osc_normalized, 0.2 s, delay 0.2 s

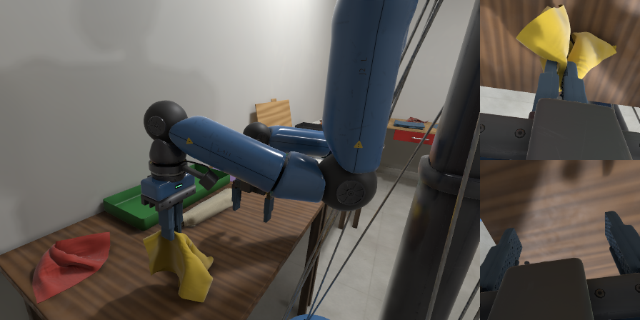R 308 54 82, 0 0 -100, 100 0 0, 94. L 344 325 149, 1 0 -100, 0 -100 0, 9. Base. Camera -2 626 456, 50 -80 -32, -84 -54 4

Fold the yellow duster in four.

[0.000, 0.000, 0.000, 0.000, 0.000, 0.000, -1.00, 0.009, 0.090, -0.088, 0.011, 0.014, -0.001, 0.91, 0.000, 0.000, 0.000]
